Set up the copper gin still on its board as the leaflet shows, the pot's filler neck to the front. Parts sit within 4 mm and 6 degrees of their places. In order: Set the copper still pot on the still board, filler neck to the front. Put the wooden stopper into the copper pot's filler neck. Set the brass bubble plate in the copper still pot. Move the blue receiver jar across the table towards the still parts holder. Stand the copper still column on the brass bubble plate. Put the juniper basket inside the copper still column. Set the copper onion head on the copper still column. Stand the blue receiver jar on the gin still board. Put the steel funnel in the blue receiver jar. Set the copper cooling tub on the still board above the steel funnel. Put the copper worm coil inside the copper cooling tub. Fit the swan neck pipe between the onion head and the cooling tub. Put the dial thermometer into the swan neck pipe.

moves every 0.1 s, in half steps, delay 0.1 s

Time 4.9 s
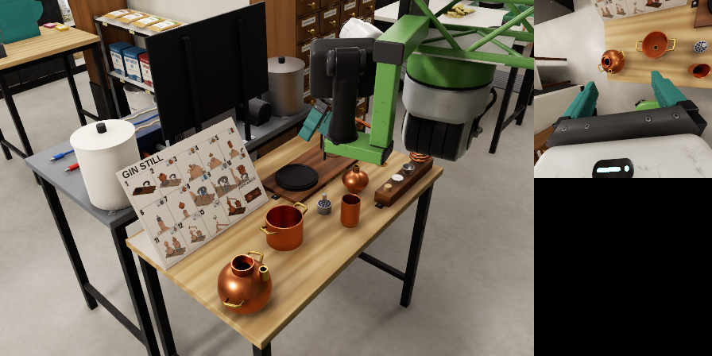C534 R521631487452587493550534580094e612626518

hold
R494496493
R485488484503500499500
R467482468505498498500
R450478451508498497497
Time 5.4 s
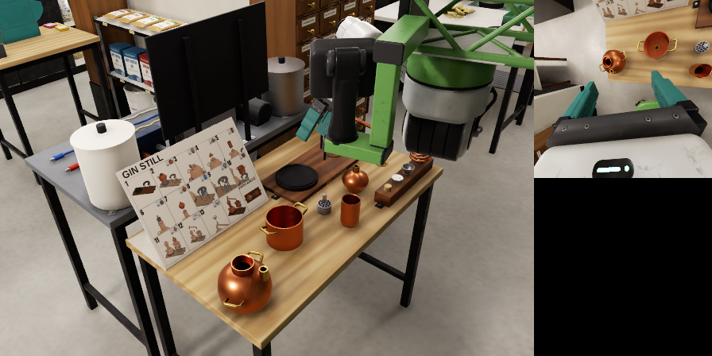C534 R519629485452588494550533580094e610624519

R438492438510498495500
R432514431512498496500
R435538434512498496500
R440558438512498496497
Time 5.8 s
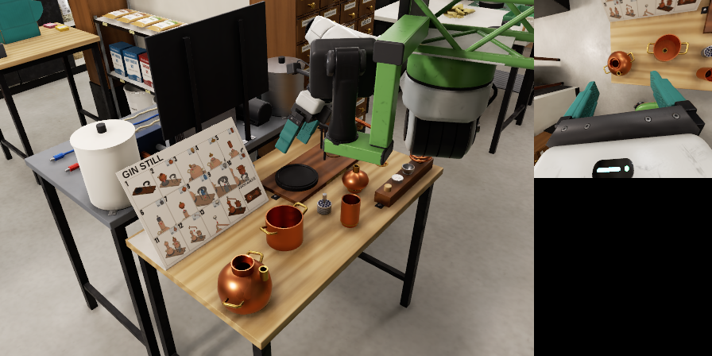C534 R506630472455589500550525583091e587608529

R448574446512498496500
R454584452512498496500
R460590459513498494500
R463594462513498494497
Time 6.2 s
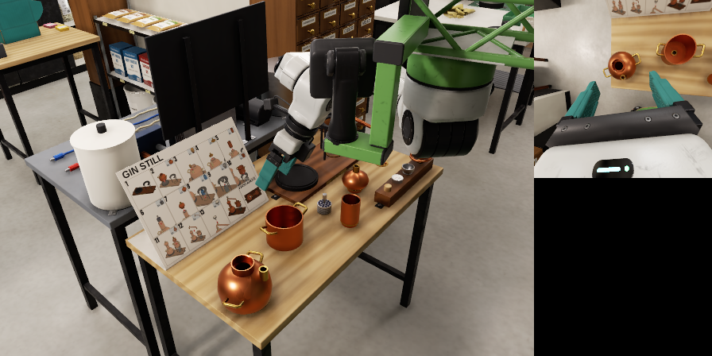C534 R495646461458590508549516586088e561605529

R466596466512498496500
R471598470512498496500
R472596472512498496500
R474592473510498495500
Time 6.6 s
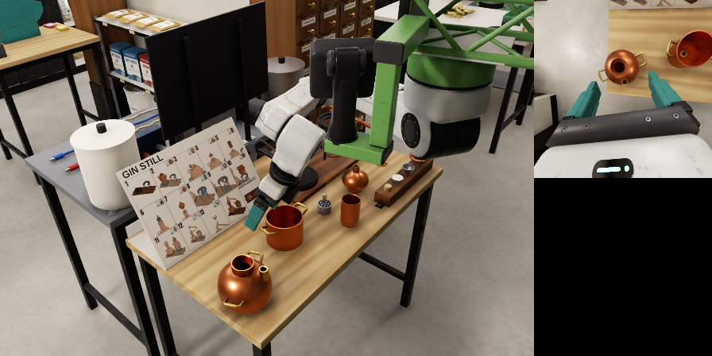C534 R488666454461591515549506587085e542613524

R478580479508500497500
R484562485505500498497
R488542493504500500497
R490530498502500501497
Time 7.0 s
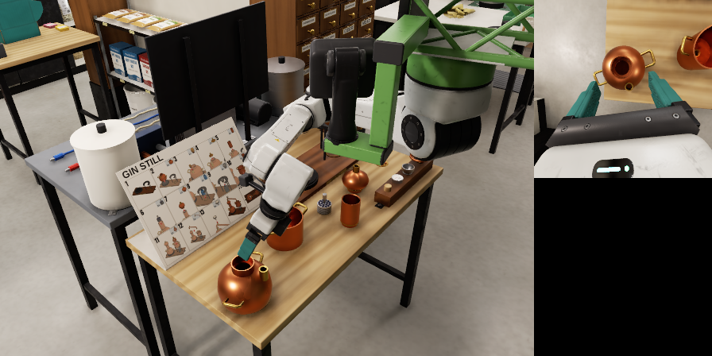C534 R483682450463591520548500588083e532623517

R494520500
hold
hold
R500498500
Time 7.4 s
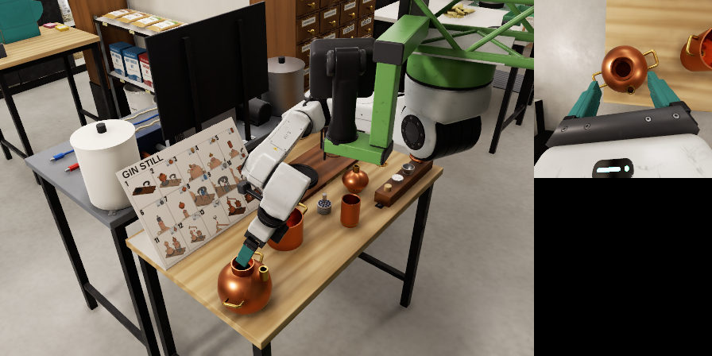C534 R482685450463591520548500588082e532625516

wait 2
R500502500
R493514502
R487530506500500500495
R479544511
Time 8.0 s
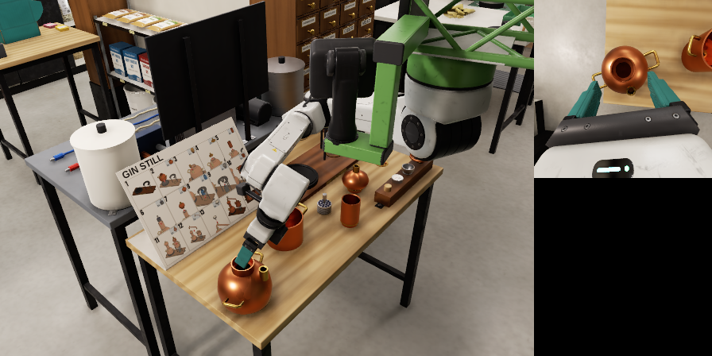C534 R481687451463591520548500588082e532625516

R476554512500498500493
R478552513
R483544511
R488532508
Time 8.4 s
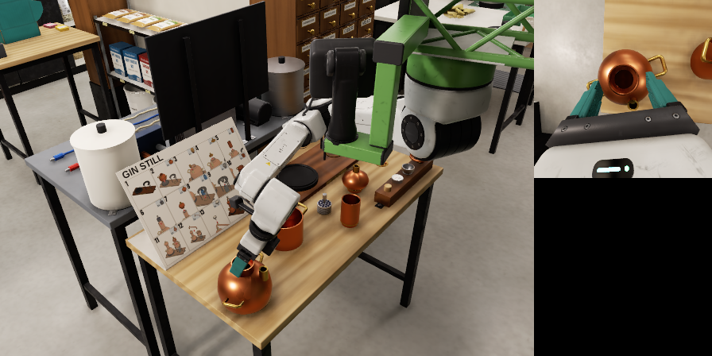C534 R477698453463591520548500588075e533629515

R492522505
R495512502
hold
hold
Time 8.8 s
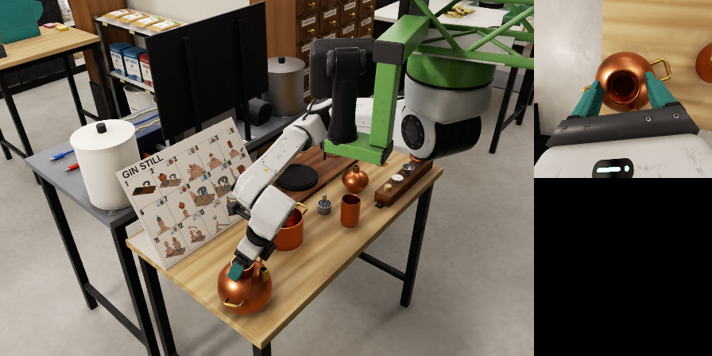C534 R475702454463591520547500588075e534631515

R502498501500500500460
R500498500500500500460
R500498500500500500460
hold
R500500500500500500460
R500500500500502500460
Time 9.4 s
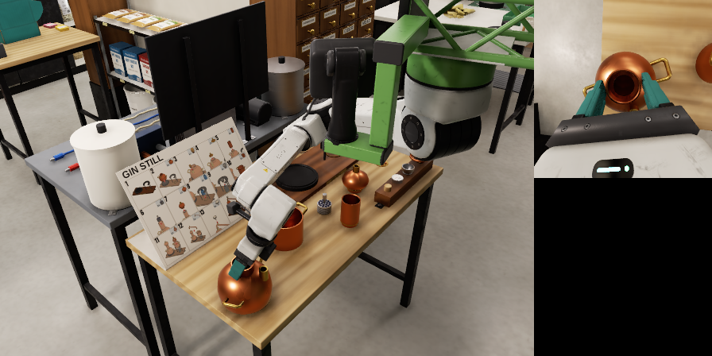C534 R475702454463591520547500588058e534631515

R500500500500500500490
R500500500500500500490
R500500500500500500490
hold
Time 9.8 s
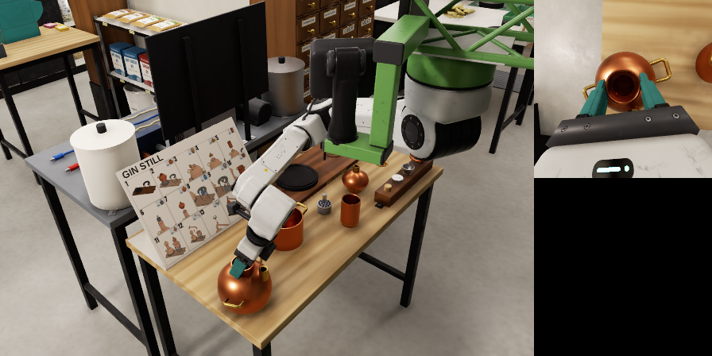C534 R475702454463591520548500588055e534632515

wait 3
R501484503
R505466510
R508442529500504500500
R514424546500506500500
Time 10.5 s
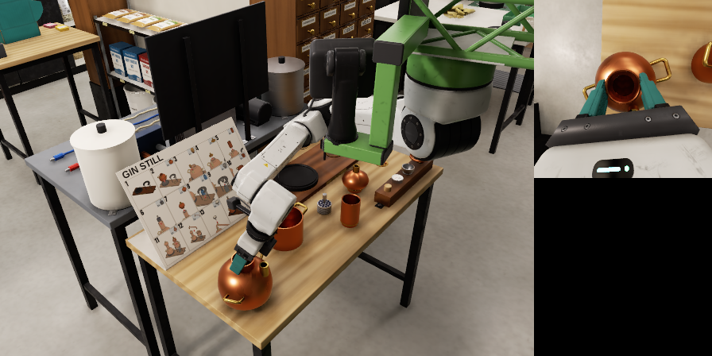C534 R476698456463591520548500588055e534630516

R519414561500508500500
R523416569502508501500
R525428580502508501500
R527442592500508500500
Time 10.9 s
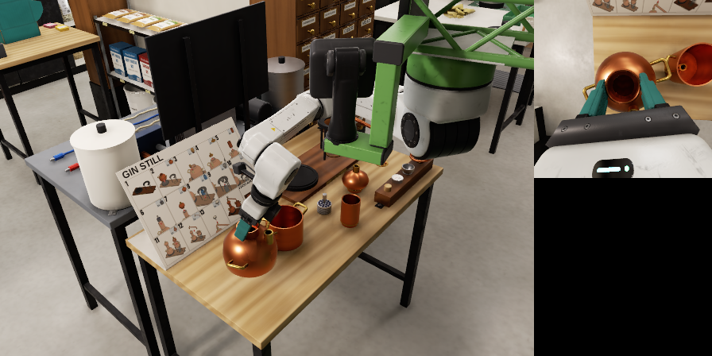C534 R480681469465591522553500585055e544619523

R530456599499510502500
R533468605501512503500
R535480605502512501500
R534488607500512500500
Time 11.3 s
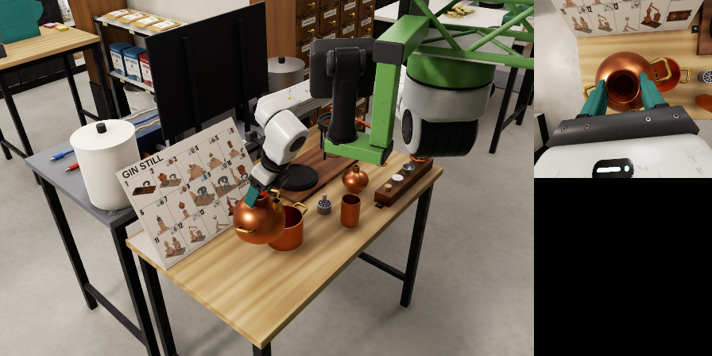C534 R486673490466591525559500581055e565610529

R534492607500512500500e591478498
R536496608502512501500e584480494
R534496607502510501500
R534498607502510501500
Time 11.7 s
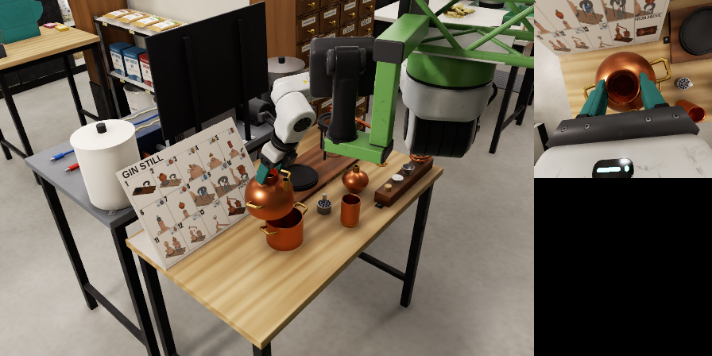C534 R493672512468591527565500576055e585605529

R536498606501510498500
R536496606501512498500
R534496607502512501500
R534498607501510503500
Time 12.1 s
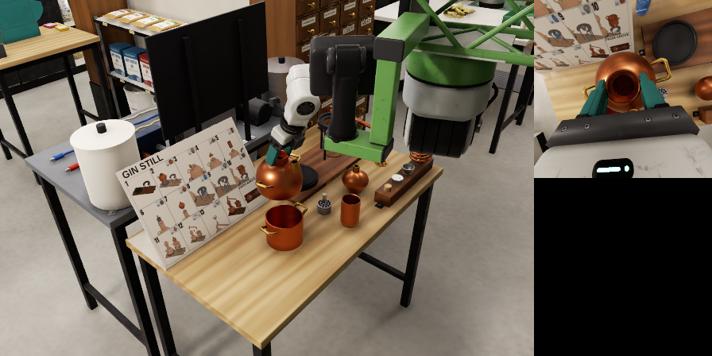C534 R501673534471591530571500571055e597604527

R535502605502510501500
R535506605500512500500
R533514605500510500500
R533522603502508501500
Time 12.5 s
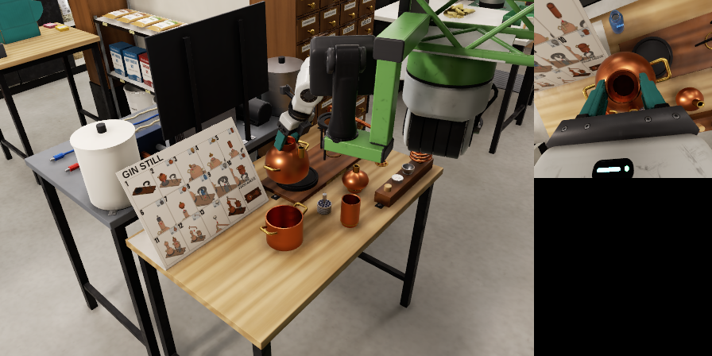C534 R507674557473591532576500565055e603605525

R532536596502508501500
R527544585502508501500
R522542566500506500500
R515536544500504500500
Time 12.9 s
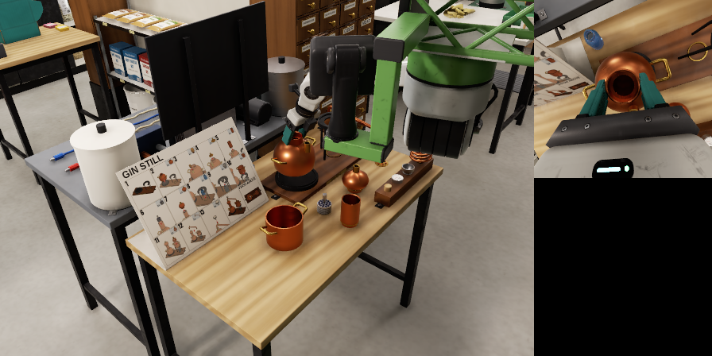C534 R514684578474591534580500561055e603612524

R508530524
R504524512
R501512503
hold
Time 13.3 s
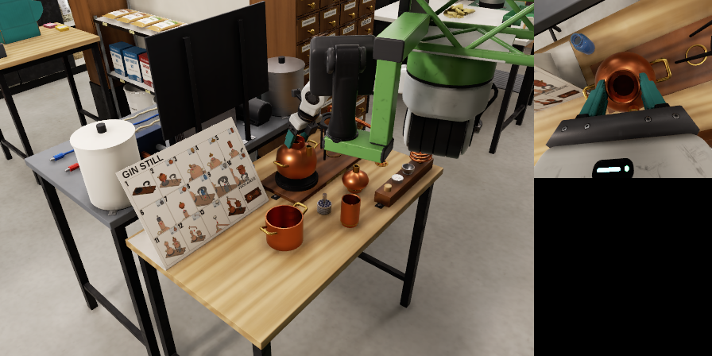C534 R516689582475591534580500560055e601615524

hold
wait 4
R500494500
hold
hold
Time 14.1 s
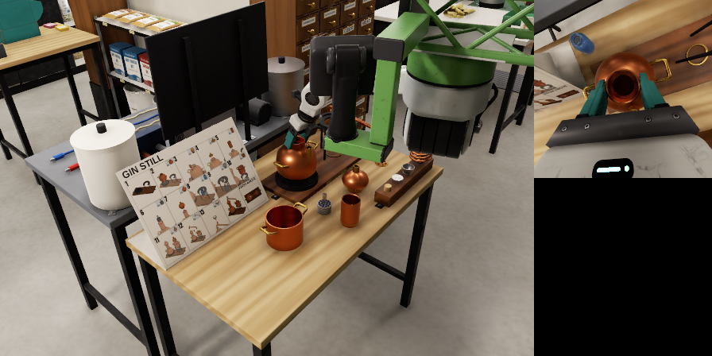C534 R515689581475591534580500560055e601615524

hold
R501506498
R501514498
R501516498
R500512500
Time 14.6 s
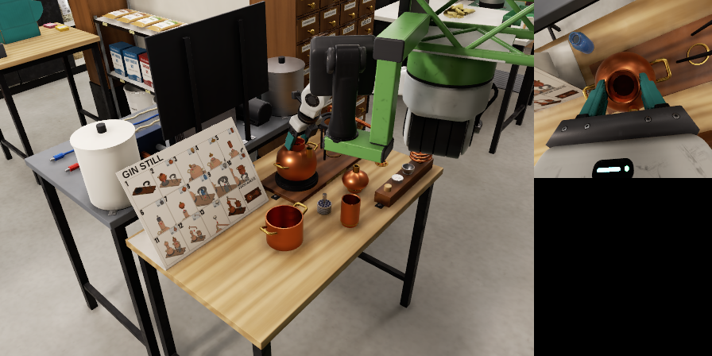C534 R515691581475591534580500560055e601616524

R500510500501500498500
R501510498
R501504498
hold
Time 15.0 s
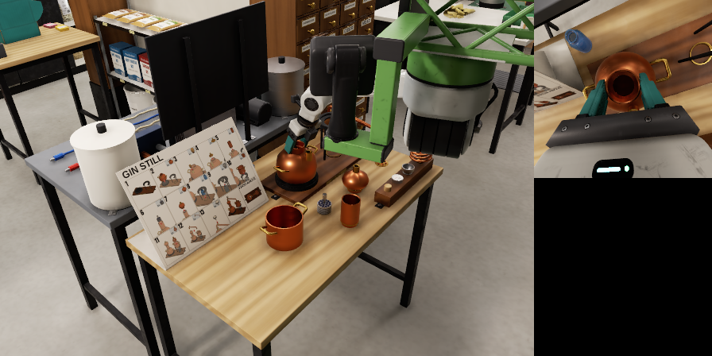C534 R515694581475591534580499560055e600618524

hold
hold
R500500500500500500517
hold
hold
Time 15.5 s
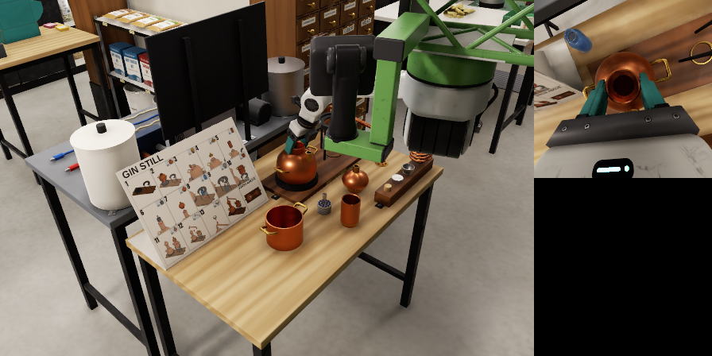C534 R515694581475591534580500560055e600618524

hold
hold
hold
hold
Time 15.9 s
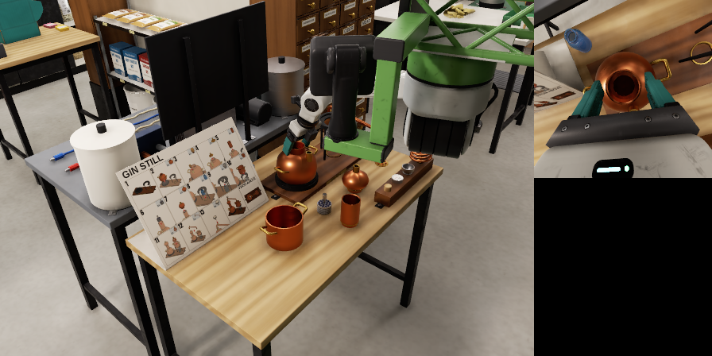C534 R515694581475591534580500560072e600618524

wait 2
R505484493
R511468487
R522454481
R536450473500504500495
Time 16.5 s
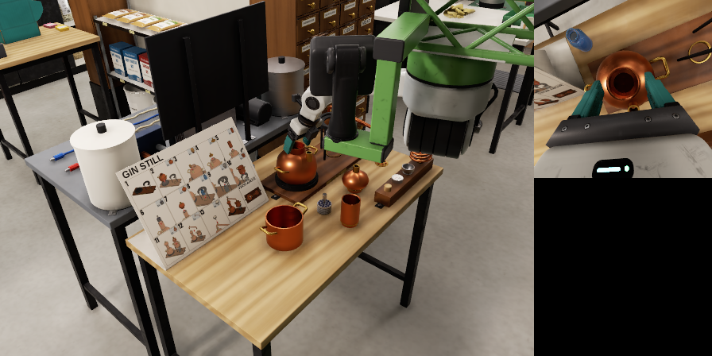C534 R516691580475591534580499560072e602616524

R561464463500510500500
R584484459500516500491
R599500454498520499500
R601506453498522499488
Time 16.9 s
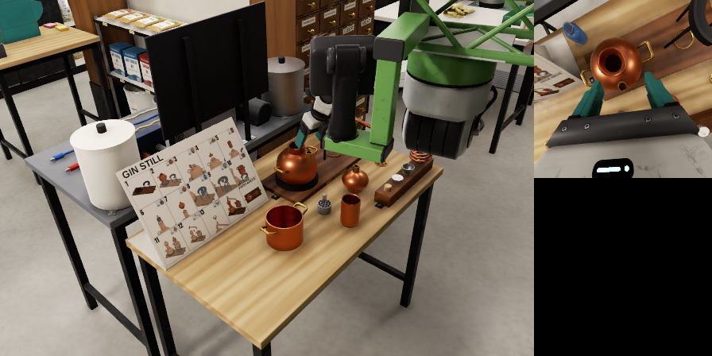C534 R528684573477590536584499554071e615610520

R601512453500522500500
R601518455500524500495
R601524455498526499500
R601526455498526499496
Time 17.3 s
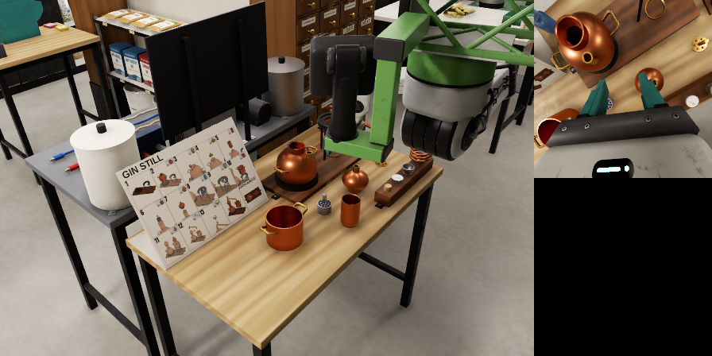C534 R549686563483590539592499540054e632610509

R601530455500526500500
R598532456500524500496
R594538455500522500500
R590540460500522500497
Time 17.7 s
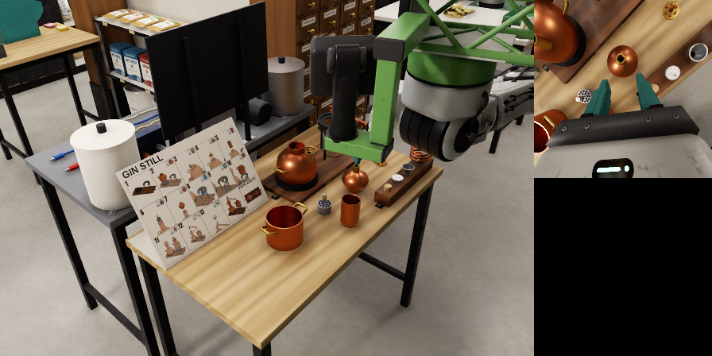C534 R570693554491590542597500523046e646612494

R574536468498518499500
R554532476498512499500
R532528489500506500500
R518524498
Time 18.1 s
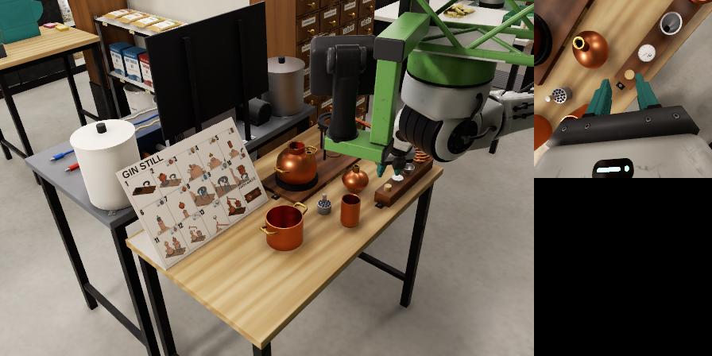C534 R586700547496591542599500510043e653615482

R507514503
hold
hold
hold
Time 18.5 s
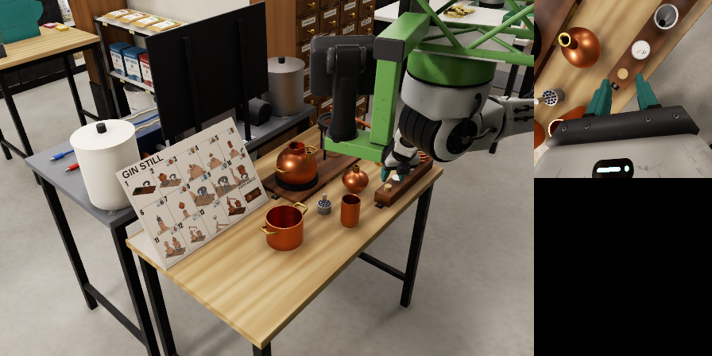C534 R588704547496591542600500509043e654617480

hold
R500510504500500500497
R498522510
R499536515
R499540519500502500500
R498538516500502500495
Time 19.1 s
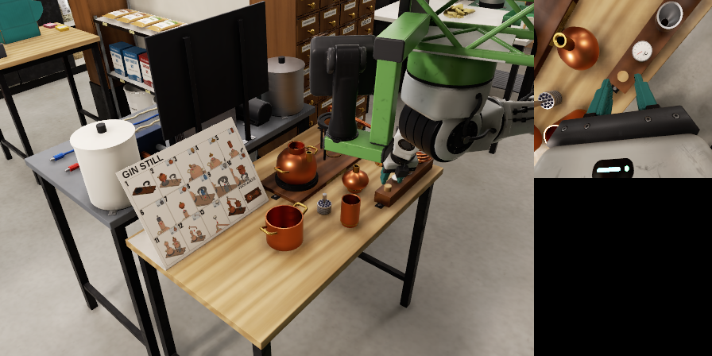C534 R588708549496591542600500509040e653620481

R499530515
R498524510
R499518508
R500510504
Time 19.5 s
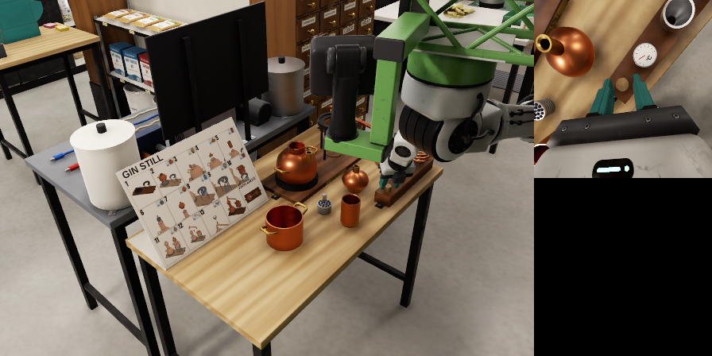C534 R588715552497591542600500508035e650625483

R501504503
hold
R498498499500500500465
hold
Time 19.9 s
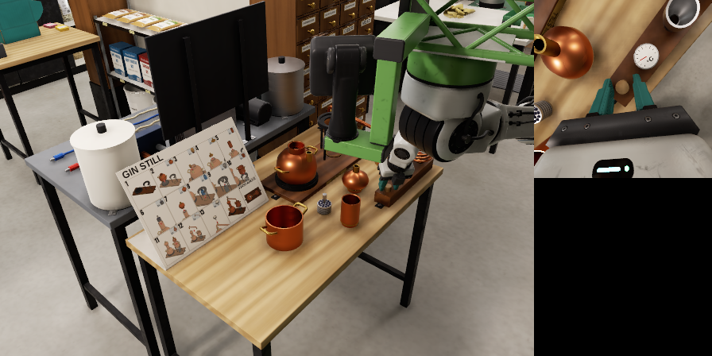C534 R588716553497591542600500508035e649626484

hold
hold
hold
hold
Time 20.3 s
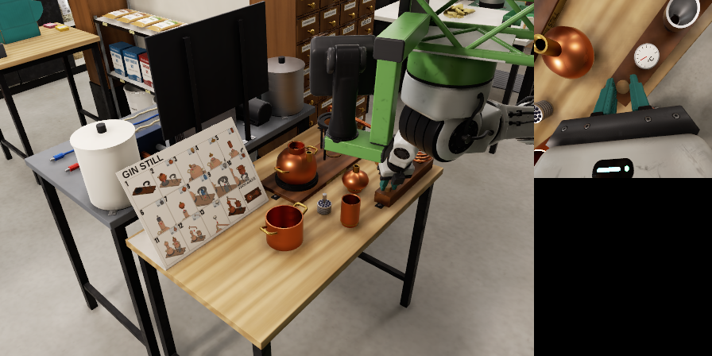C534 R588716553497591542600500508021e649626484

hold
hold
R500484500
R497466501
R490452505
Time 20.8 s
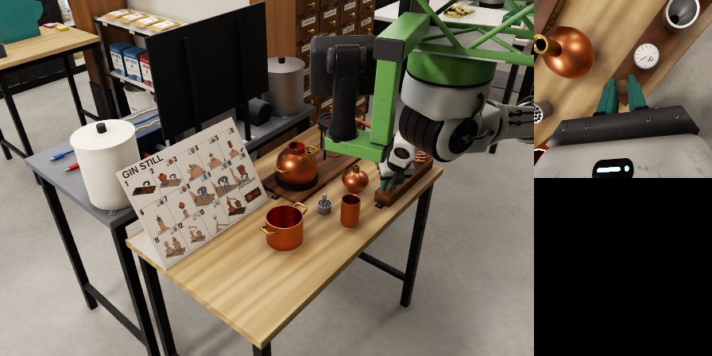C534 R588715553497591542600500508021e650625484

R476446508
R451436516e482470542
R431430523e469468559
R415430527
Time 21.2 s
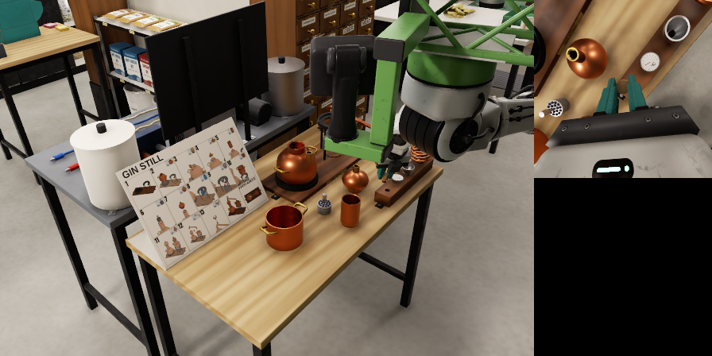C534 R583704554497591542600500508021e649619488

R409434530
R404440532
R402446533
R400454532
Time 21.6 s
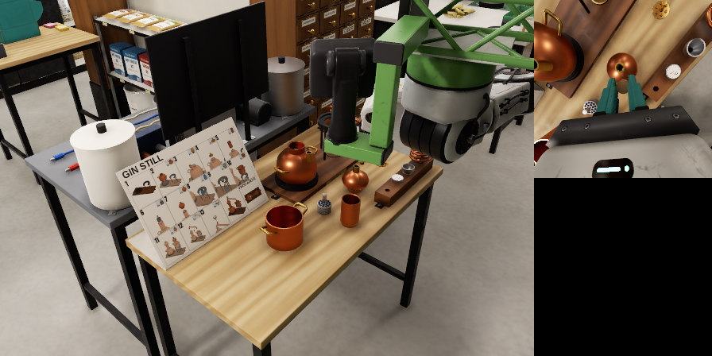C534 R561689561497591542600500508021e634613506

R397460533
R395470535
R395482535
R409494530
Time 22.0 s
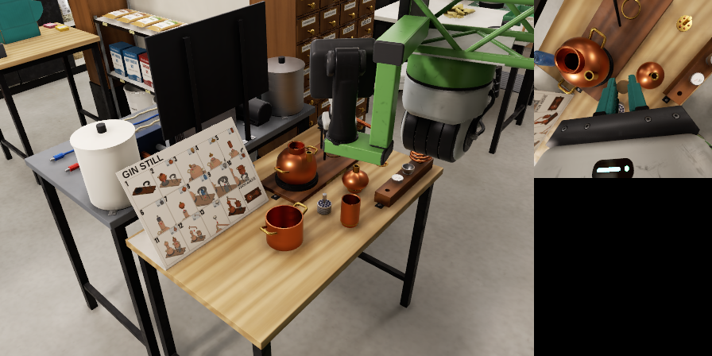C534 R543682568497591542600500508021e621612516

R429502522
R454512514
R474518507
R490512503
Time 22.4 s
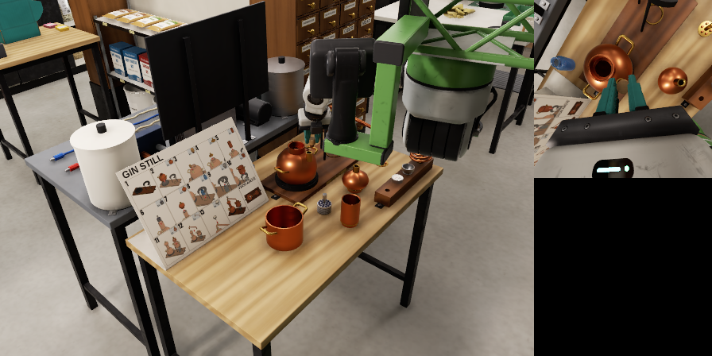C534 R527682573497591542600500508021e606613523

hold
hold
R502500501
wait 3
R501506498
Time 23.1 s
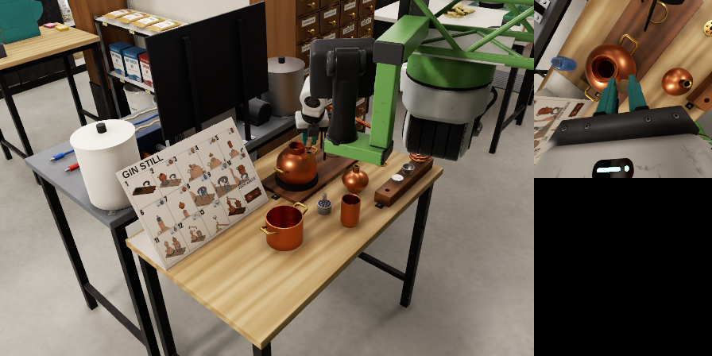C534 R526684573497591542600500508021e605614523

R501514498
R500518500
R500516500
R500514500
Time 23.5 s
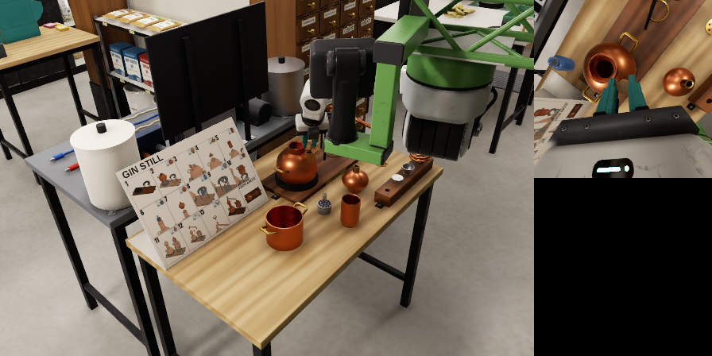C534 R526687573497591542600500508021e605616523

R500514500
R500514500
R500512500
R500506500
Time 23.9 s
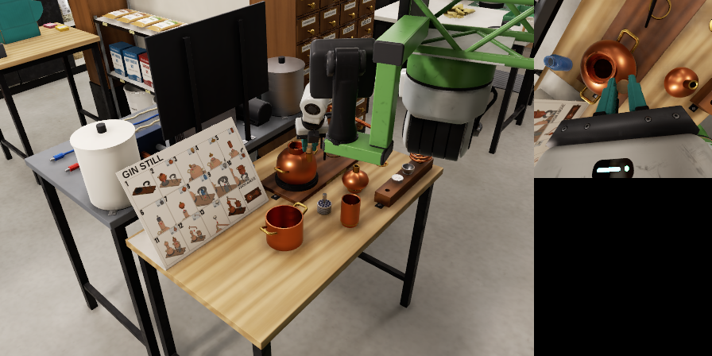C534 R526690573497591542600500508021e604617523

hold
hold
R501500498500500500516
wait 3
R500500500
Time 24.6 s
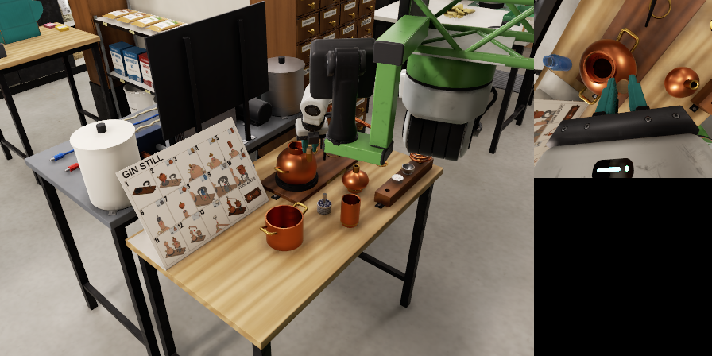C534 R526690573497591542600500508026e605618523

hold
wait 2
R501490496
R502478490
R502462484
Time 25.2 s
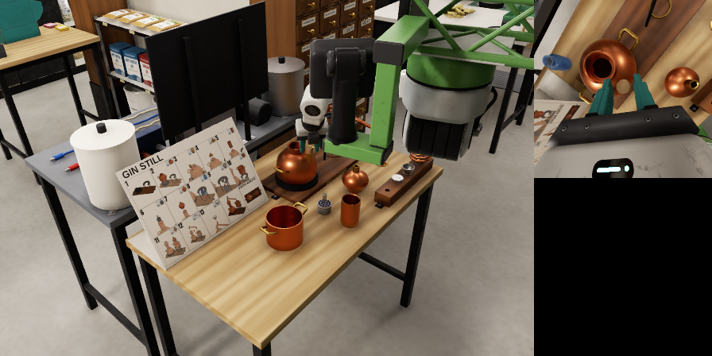C534 R526690573497591542600500508037e605618523

R501452481
R502446479
R501448481
R501458485
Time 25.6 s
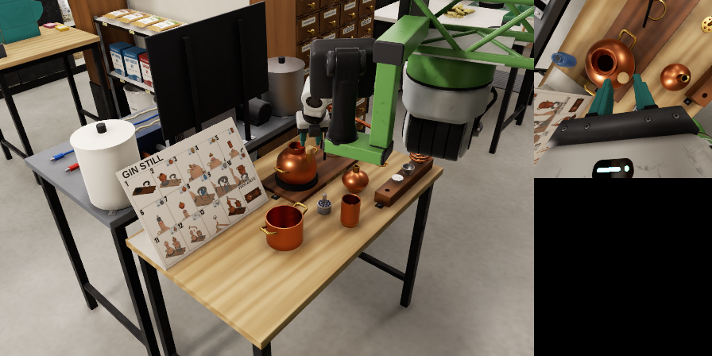C534 R526681569496591542600500508037e607612523

R502472490
R500484496
hold
R500500500
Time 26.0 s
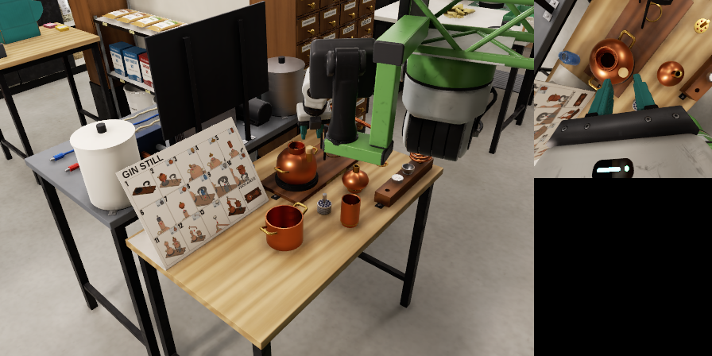C534 R526674567497591542600500508037e608609523

hold
hold
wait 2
B499496500
B498490500
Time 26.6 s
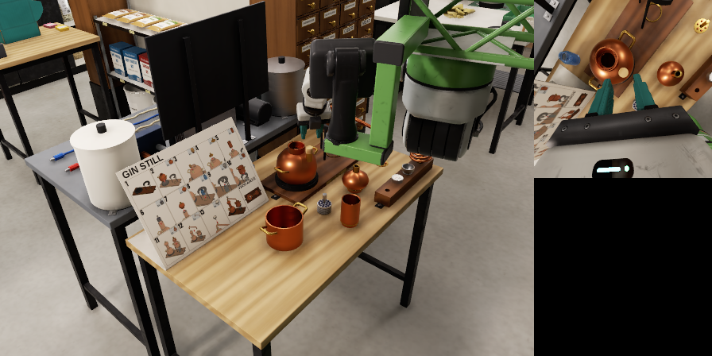C534 R526674567497591542600500508037e608609523

B496483500
B494476500
B493470500
B492464500
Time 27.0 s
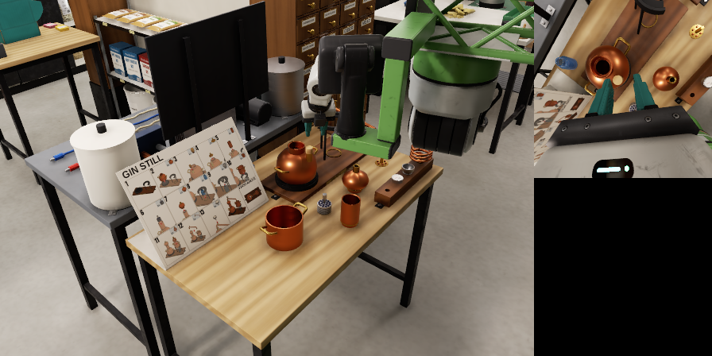C534 R531674572497591542600500508037e613609528

B491459500
B490456500
B489453500
B489451500
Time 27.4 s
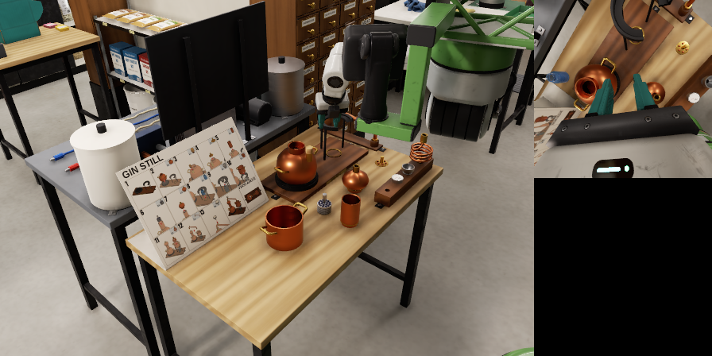C534 R544674585497591542600500508037e625609541

B489451500
B489452500
B489453500
B490456499
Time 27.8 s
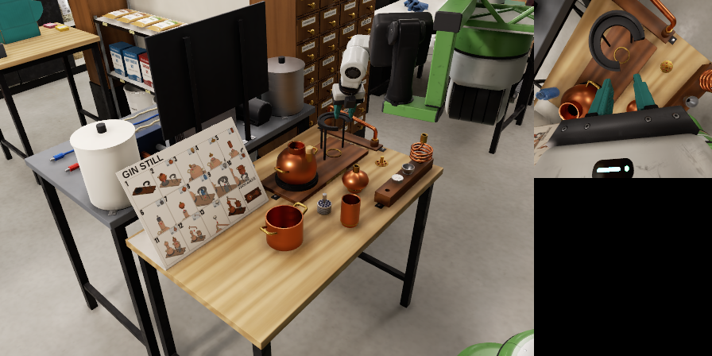C534 R558674601497591542600500508037e640609557

B491460499
B492466500
B494472500
B495478500
